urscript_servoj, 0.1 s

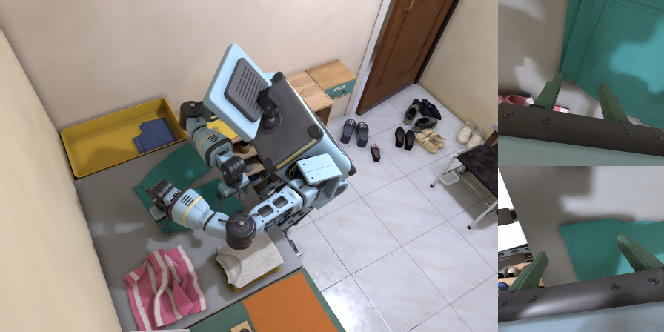R joints 136 -9 -86 98 100 -91 3, 344 129 443, 0 -1 -100, 97 24 0, 110. L joints 130 22 -91 78 94 -91 -20, 604 112 401, 1 0 -100, -97 -25 -1, 56. Torso joints 272. Base. Camera 642 889 1754, -26 -54 -80, -92 38 4
servoj([2.3666, -0.1510, -1.4983, 1.7080, 1.7535, -1.5963, 0.0500]) # right
rq_move(0) # right
servoj([2.2610, 0.3840, -1.5946, 1.3552, 1.6324, -1.5867, -0.3515]) # left
rq_move(125) # left
set_torso([0.272])
set_base([0.000, 0.000, 0.0000])

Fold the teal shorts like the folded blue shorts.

servoj([2.3653, -0.1567, -1.5032, 1.7023, 1.7533, -1.6005, 0.0492]) # right
rq_move(32) # right
set_base([0.000, 0.000, 0.0001])
